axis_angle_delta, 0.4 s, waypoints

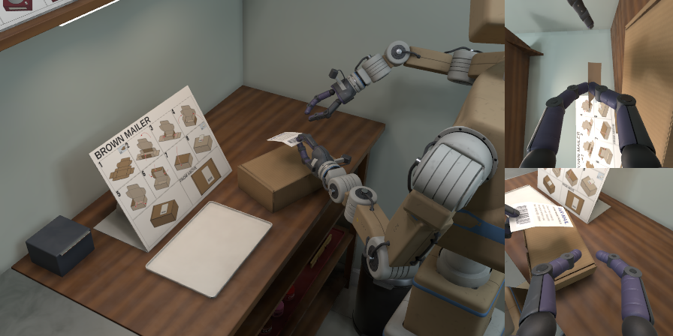R 580 -207 177, 55 61 -57, 75 -66 2, 22, tips 0 -20 146, 0 19 146. L 521 -53 179, 88 -48 0, 0 0 -100, 0, tips 0 5 144, 0 -5 146. Base. Camera -175 1111 1058, 48 -65 -58, -80 -60 0

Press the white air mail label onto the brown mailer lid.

right position: 0.0 -0.1 0.0; gripper: 2.2; thumb: 0.0 0.0 0.0; index: 0.0 0.0 0.0
left position: 0.2 -0.1 -0.7; rotation: 0.25 0.97 0.00 0.8; thumb: 0.0 -2.5 -1.6; index: 0.0 3.7 -2.8
